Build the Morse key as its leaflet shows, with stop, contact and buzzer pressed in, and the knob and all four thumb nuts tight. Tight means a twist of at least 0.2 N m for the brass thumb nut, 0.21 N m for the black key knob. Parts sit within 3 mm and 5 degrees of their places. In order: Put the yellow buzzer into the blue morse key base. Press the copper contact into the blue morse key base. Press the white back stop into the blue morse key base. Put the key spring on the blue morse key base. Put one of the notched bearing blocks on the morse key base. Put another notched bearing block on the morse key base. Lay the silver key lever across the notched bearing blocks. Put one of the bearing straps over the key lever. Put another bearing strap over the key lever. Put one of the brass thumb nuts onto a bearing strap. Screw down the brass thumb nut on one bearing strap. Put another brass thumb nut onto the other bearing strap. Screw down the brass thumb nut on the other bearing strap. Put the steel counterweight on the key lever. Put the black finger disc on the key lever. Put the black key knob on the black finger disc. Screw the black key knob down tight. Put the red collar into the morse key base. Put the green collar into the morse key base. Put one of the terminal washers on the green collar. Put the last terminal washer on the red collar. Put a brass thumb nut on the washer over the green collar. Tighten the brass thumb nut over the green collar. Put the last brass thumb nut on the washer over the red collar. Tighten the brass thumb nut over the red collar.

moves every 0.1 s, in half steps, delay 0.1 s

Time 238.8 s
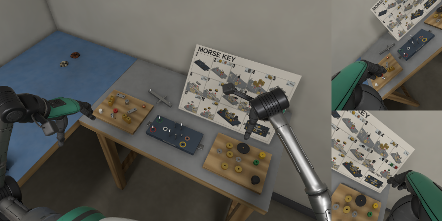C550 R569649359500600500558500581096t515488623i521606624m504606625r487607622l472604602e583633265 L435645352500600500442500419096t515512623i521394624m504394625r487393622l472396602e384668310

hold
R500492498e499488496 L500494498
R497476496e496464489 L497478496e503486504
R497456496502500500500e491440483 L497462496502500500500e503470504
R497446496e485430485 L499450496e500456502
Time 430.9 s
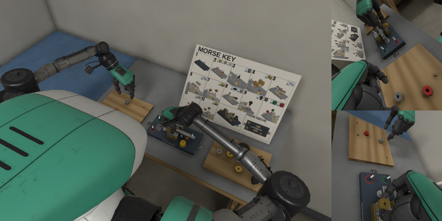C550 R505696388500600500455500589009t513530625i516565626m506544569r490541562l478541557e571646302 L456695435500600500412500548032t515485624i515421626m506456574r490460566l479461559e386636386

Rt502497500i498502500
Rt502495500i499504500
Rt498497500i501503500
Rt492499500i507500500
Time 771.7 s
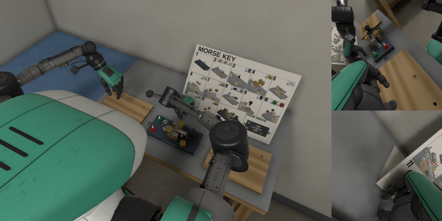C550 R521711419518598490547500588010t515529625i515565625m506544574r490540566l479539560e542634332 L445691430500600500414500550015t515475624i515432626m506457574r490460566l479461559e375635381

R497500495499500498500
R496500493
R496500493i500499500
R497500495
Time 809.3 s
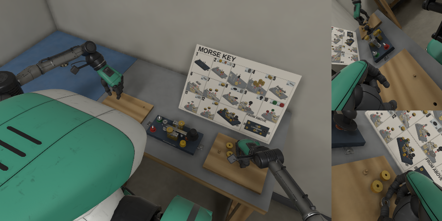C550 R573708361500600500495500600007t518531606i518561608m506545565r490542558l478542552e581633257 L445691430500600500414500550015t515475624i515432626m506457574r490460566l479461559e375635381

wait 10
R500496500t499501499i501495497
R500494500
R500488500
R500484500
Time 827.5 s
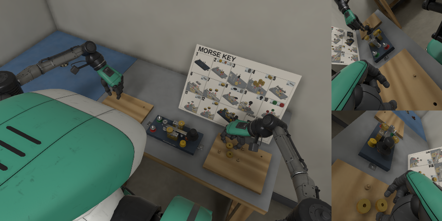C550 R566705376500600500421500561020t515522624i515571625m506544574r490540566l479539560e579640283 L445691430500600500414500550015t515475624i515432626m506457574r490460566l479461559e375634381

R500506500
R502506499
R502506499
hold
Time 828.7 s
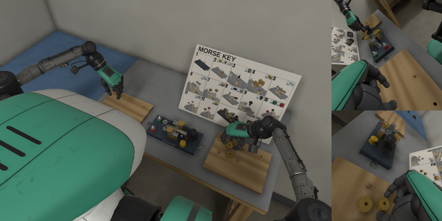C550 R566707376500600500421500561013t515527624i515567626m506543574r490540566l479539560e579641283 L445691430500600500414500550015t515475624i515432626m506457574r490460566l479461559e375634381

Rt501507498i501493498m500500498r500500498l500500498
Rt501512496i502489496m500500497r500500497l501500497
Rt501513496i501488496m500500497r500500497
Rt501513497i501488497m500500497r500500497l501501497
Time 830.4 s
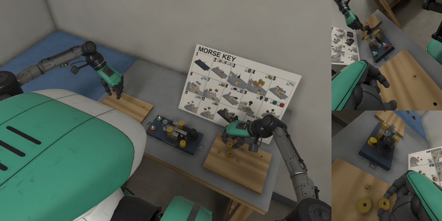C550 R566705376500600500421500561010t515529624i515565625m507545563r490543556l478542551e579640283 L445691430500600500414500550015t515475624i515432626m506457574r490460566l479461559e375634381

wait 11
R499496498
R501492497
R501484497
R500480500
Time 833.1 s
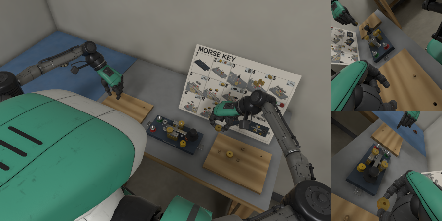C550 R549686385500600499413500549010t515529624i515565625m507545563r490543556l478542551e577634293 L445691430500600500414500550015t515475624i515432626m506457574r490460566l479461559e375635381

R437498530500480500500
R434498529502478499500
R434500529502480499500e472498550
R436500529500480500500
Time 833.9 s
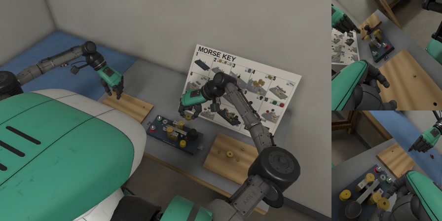C550 R521686398500600499402500520010t515529624i515565625m507545563r490543556l478542551e563636316 L445691430499600500414500550015t515475624i515432626m506457574r490460566l479461559e375634381

R434498529503478501500
R435496531502480499500
R438496532500480500500
R439502529500480500500
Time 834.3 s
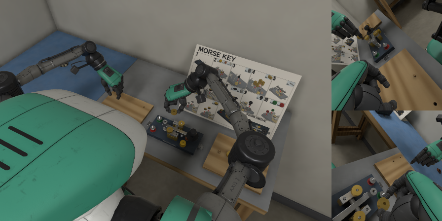C550 R507685404500600500400500504010t515529624i515565625m507545563r490543556l478542551e550635327 L445691430500600500414500550015t515475624i515432626m506457574r490460566l479461559e375635381

R441506526502482499500
R448512522502486499500
R465522516500490500500
R481532507
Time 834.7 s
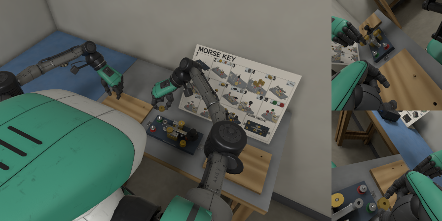C550 R496688409500600500400500492010t515529624i515565625m507545563r490543556l478542551e537637334 L445691430500600500414500550015t515475624i515432626m506457574r490460566l479461559e375635381

R493534504
R500530500
R502526499e496504500
R500520500
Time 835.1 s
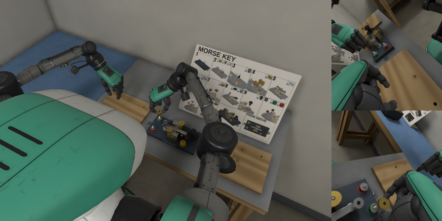C550 R495696410500600499400500492010t515529624i515565625m507545563r490543556l478542551e534639335 L445691430499600500414500550015t515475624i515432626m506457574r490460566l479461559e375635381

R498510501
R499508498
R500502500
hold
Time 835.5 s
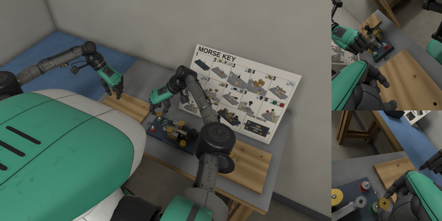C550 R495698410500600500400500492010t515529624i515565625m507545563r490543556l478542551e534640335 L445691430500600500414500550015t515475624i515432626m506457574r490460566l479461559e375634381

hold
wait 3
R502500499
R500502500
R500504500
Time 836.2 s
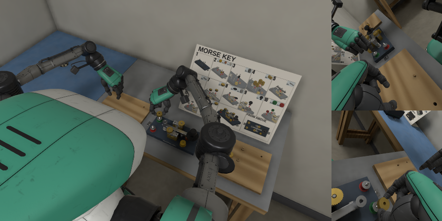C550 R495698410500600500400500492010t515529624i515565625m507545563r490543556l478542551e534640335 L445691430500600500414500550015t515475624i515432626m506457574r490460566l479461559e375634381

hold
R500502500
R500504500
R500504500
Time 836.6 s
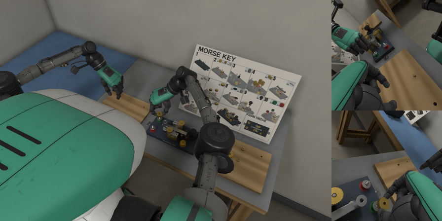C550 R495699410500600500400500492010t515529624i515565625m507545563r490543556l478542551e533640335 L445691430500600500414500550015t515475624i515432626m506457574r490460566l479461559e375634381

R500504500
hold
R499504498
R499504498
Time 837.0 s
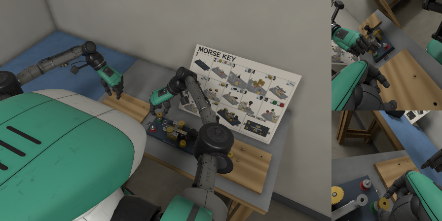C550 R495700410500600500400500492010t515529624i515565625m507545563r490543556l478542551e533641335 L445691430500600500414500550015t515475624i515432626m506457574r490460566l479461559e375634381

R500504500
R500504500
R498504501
R500502500
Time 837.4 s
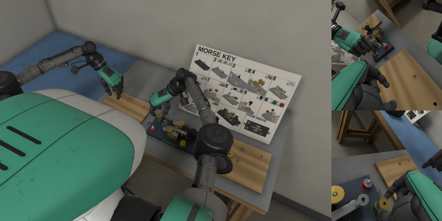C550 R495701410500600500400500492010t515529624i515565625m507545563r490543556l478542551e532641335 L445691430500600500414500550015t515475624i515432626m506457574r490460566l479461559e375634381

R499502498
R500502500
R500502500
R500504500
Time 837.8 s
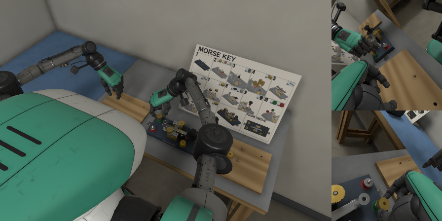C550 R495701410500600500400500492010t515529624i515564625m507545563r490543556l478542551e532642335 L445691430500600500414500550015t515475624i515432626m506457574r490460566l479461559e375634381

hold
R500500500
hold
R500500500
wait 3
Rt501509498i502491498
Rt500501499i500499499m500500502r500500501l500500501
Rt500495500i500505500r500499502l500499502
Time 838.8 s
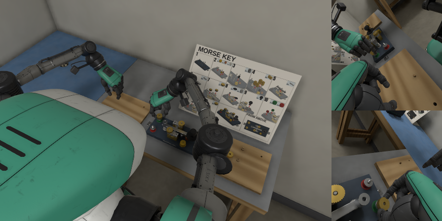C550 R495701410500600500400500492011t515529624i515565625m507545563r490543556l478542551e532642335 L445691430500600500414500550015t515475624i515432626m506457574r490460566l479461559e375634381

Rt497496500i503504500m500500503r500499503
Rt491499500i508501500l501499502
Rt486504500i513496500m500500502r500500502
Rt486507500i512493500m500500502l501500502
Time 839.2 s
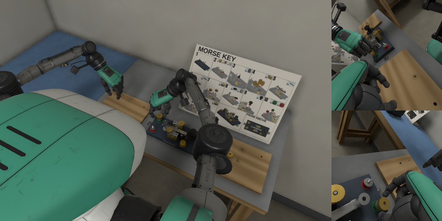C550 R495701410500600500400500492014t506526624i524567625m507545566r490542559l478541554e532642335 L445691430500600500414500550015t515475624i515432626m506457574r490460566l479461559e375634381

Rt493508500i507493500r500500501
Rt501509500i500492499r500500501
Rt507510499i495490498m500500501
Rt508509499i494490498
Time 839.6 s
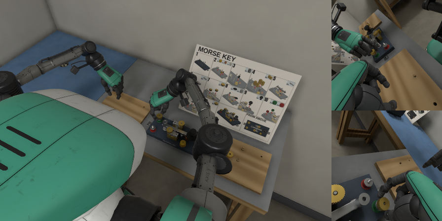C550 R495701410500600500400500492001t501536624i529559625m507545568r490542560l479541555e532642335 L445691430500600500414500550015t515475624i515432626m506457574r490460566l479461559e375634381

Rt508505500i495493498
Rt508505500m500500501r500500501l500500501
Rt509505499i495494497
Rt510505498i494494497
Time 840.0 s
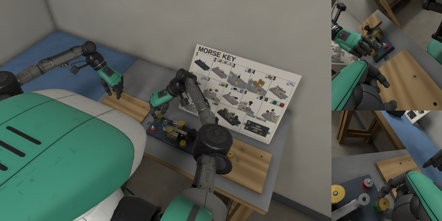C550 R495701410500600500400500492003t503534624i527560626m507545569r490542561l478541556e532642335 L445691430500600500414500550015t515475624i515432626m506457574r490460566l479461559e375634381

Rt511505498i494494497
Rt511507498i494493497
Rt510508497i494492497
Rt509509497
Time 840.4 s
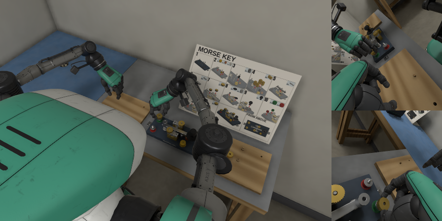C550 R495701410500600500400500492009t510530624i519564625m507545569r490542561l478541556e532642335 L445691430500600500414500550015t515475624i515432626m506457574r490460566l479461559e375634381

Rt508510497i498491497
Rt503498500i499502500
Rt501495500i499505500
Rt499496500i500504500
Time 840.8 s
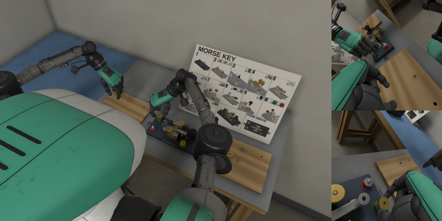C550 R495701410500600500400500492013t515527624i516567625m507545569r490542561l478541556e532642335 L445691430500600500414500550015t515475624i515432626m506457574r490460566l479461559e375634381

Rt494498500i506502500
Rt488503500i511497500
Rt486506500i514494500
Rt490508500i510492500
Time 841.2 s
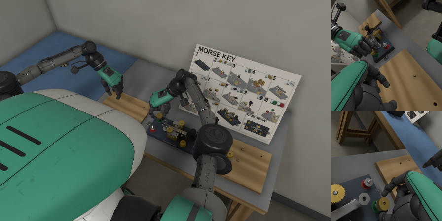C550 R495701410500600500400500492012t503528624i527566625m507545569r490542561l478541556e532642335 L445691430500600500414500550015t515475624i515432626m506457574r490460566l479461559e375634381

Rt498508499i503492499
Rt504510499i496491498
Rt508510499i494490497
Rt508506500i495493498
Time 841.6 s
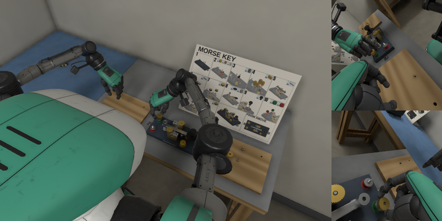C550 R495701410500600500400500492001t501536624i529559625m507545569r490542561l478541556e532642335 L445691430500600500414500550015t515475624i515432626m506457574r490460566l479461559e375634381

Rt508505500i495494498
Rt509505499i495494498
Rt509505498i494494497
Rt510506498i494494497
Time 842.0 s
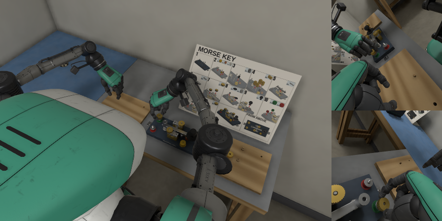C550 R495701410500600500400500492005t504533624i525561626m507545569r490542561l478541556e532642335 L445691430500600500414500550015t515475624i515432626m506457574r490460566l479461559e375634381

Rt511506498i494493497
Rt510508497i494492497
Rt509509497i495491497
Rt508510497
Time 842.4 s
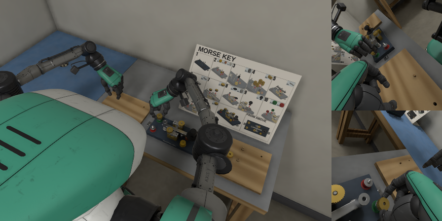C550 R495702410500600500400500492010t512529624i517564625m507545569r490542561l478541556e532642335 L445691430500600500414500550015t515475624i515432626m506457574r490460566l479461559e375634381

Rt503499500i498501500
Rt501496500i499504500
Rt500496500i500504500
Rt497497500i504503500
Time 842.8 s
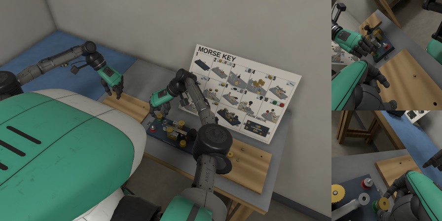C550 R495701410500600500400500492015t515526624i515567625m507545569r490542561l478541556e532642335 L445691430500600500414500550015t515475624i515432626m506457574r490460566l479461559e375634381

Rt490501500i509500500
Rt486505500i513495500
Rt487508500i512493500
Rt494508499i506492499
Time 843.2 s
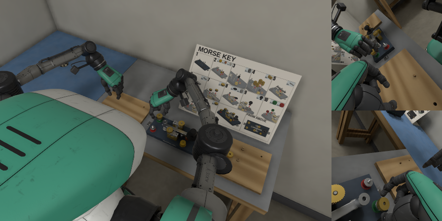C550 R495701410500600500400500492010t501529624i529564625m507545569r490542561l478541556e532642335 L445691430500600500414500550015t515475624i515432626m506457574r490460566l479461559e375634381

Rt502509499i499491498
Rt507510499i494490498
Rt509506500
hold
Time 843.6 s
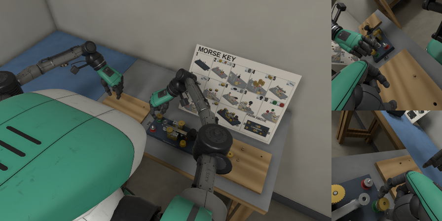C550 R495701410500600500400500492001t501535624i528559625m507545569r490542561l478541556e532642335 L445691430500600500414500550015t515475624i515432626m506457574r490460566l479461559e375634381

R500500500t509505499i496494497
Rt509505499i495494497
Rt510505498i494494497
Rt510506498i493494497
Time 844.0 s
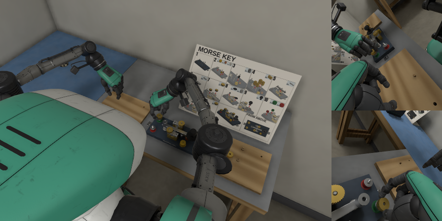C550 R495701410500600500400500492005t505532624i525561625m507545569r490542561l478541556e532642335 L445691430500600500414500550015t515475624i515432626m506457574r490460566l479461559e375634381

Rt511507497i494493497
Rt510508497i494492497
Rt509509497
Rt504500500i497500500
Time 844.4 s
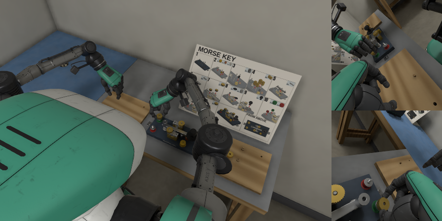C550 R495702410500600500400500492010t513529624i516564625m507545569r490542561l478541556e532642335 L445691430500600500414500550015t515475624i515432626m506457574r490460566l479461559e375634381

Rt502498500i499503500
Rt501496500i499505500
Rt499497500i501503500
Rt493499500i507501500
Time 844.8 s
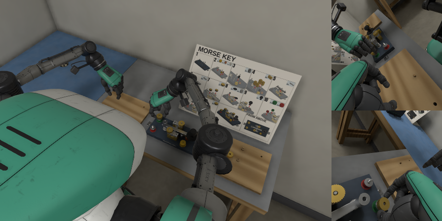C550 R495701410500600500400500492016t514526624i516569625m507545569r490542561l478541556e532642335 L445691430500600500414500550015t515475624i515432626m506457574r490460566l479461559e375634381

Rt487503500i512497500
Rt486507500i514493500
Rt491508500i508493500
Rt499509499i501492499
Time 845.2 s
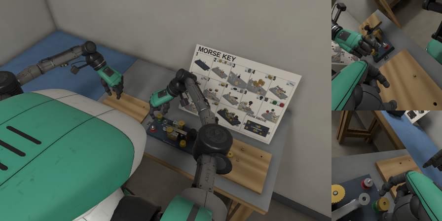C550 R495701410500600500400500492008t499531624i531563625m507545569r490542561l478541556e532642335 L445691430500600500414500550015t515475624i515432626m506457574r490460566l479461559e375634381

Rt506510499i496490498
Rt508510499i494490498
Rt509505500i495493498
hold
